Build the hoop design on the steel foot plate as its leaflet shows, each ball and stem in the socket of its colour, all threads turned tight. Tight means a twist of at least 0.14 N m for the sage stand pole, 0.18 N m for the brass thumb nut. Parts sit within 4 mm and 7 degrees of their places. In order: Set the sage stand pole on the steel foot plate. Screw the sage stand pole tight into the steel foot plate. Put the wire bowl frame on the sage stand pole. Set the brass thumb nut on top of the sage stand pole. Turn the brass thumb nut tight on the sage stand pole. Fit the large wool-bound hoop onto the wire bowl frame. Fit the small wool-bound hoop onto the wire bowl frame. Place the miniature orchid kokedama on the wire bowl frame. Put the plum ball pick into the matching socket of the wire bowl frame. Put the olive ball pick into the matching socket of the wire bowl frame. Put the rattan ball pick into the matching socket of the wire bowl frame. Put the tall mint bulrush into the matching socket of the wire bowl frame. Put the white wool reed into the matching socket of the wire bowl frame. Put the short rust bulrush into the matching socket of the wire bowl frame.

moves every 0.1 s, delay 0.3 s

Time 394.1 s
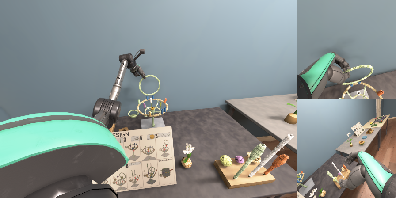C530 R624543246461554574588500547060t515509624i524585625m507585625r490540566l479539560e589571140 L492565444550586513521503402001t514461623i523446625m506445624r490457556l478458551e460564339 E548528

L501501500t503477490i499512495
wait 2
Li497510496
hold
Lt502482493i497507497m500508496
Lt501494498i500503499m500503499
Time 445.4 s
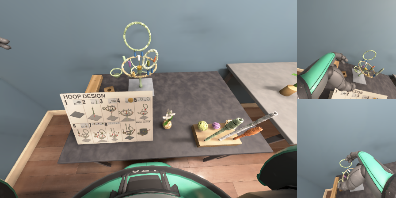C552 R544490342411541521523500597076t515501624i524592625m507593625r490540566l479539560e625499240 L403539320577553535541500409076t515499624i524408625m506407625r490460566l479461560e394581231 E496549

hold
R500500500
R499503500500499500500
R498507500500497500500e504509507
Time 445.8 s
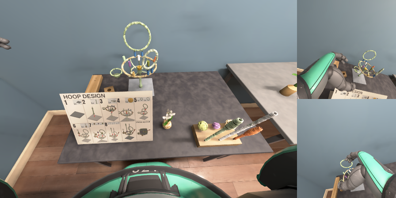C552 R544489342411541520522500598076t515501624i524592625m507593625r490540566l479539560e624499240 L403539320577553535541500409076t515499624i524408625m506407625r490460566l479461560e394581231 E496549

R497512500500495500500e507516511
R498517500499494500500e509523514
R501520500499493500500e510529515
R505523500500493500500e510535514
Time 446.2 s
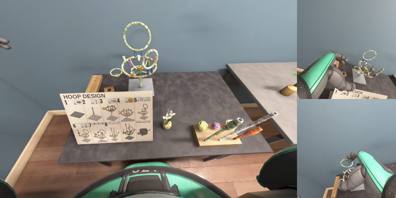C552 R543490342411541518520500598076t515501624i524592625m507593625r490540566l479539560e625500242 L403539320577553535541500409076t515499624i524408625m506407625r490460566l479461560e394581231 E496549

R512525500501493500500e511541508
R520528499501495501500e509545504
R529530500501498501500e508547496
R537532499501501500500e506547489 Le500500500
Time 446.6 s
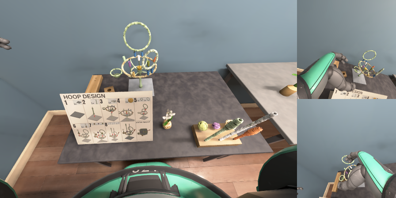C552 R544499342409541509511501599076t515501624i524592625m507593625r490540566l479539560e629512247 L403539320577553535541500409076t515499624i524408625m506407625r490460566l479461560e394581230 E496549

R543534497501503499500e503546482
R549538495500506497500e501541473
R550537492500507496500e498534470
R550536489499508495500e496526468
